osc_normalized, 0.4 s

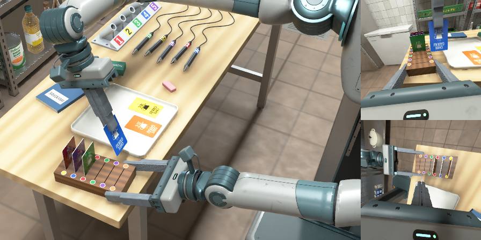R 461 -576 985, -1 36 -93, 6 -93 -36, 0. L 521 -518 881, 9 -93 -35, -99 -10 0, 88. Camera 1133 -100 1789, -66 -29 -69, -44 90 4

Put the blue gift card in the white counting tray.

[-0.293, -0.014, -0.136, 0.406, 0.029, -0.064, 1.00, -0.003, -0.001, 0.001, 0.000, 0.000, 0.000, -0.21]
